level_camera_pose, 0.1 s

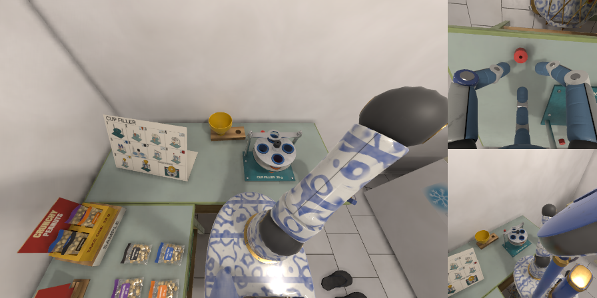R 469 683 245, -1 100 1, -90 -1 44, 42, tips 0 -28 147, 25 15 147, -25 14 147. Base. Camera 757, 0 82 57, 100 0 0
R617671311499600501410499544042t500500500i500500500m500500500 B500500500

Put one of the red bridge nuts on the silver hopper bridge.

R618672310499600501410499544041
